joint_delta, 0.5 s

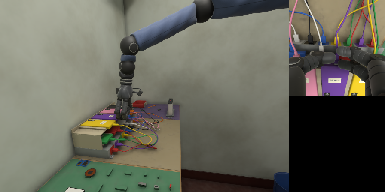R joints 97 16 -120 73 -57 10 44, 943 -50 922, 11 8 -99, -29 96 4, 2, tips 0 -14 159, 15 8 162, -15 13 161. Torso joints 800. Base. Camera 495 499 1200, 49 -84 -23, -87 -49 -5

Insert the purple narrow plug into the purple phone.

R504485492496487482504498t500520486i500481488m500482489
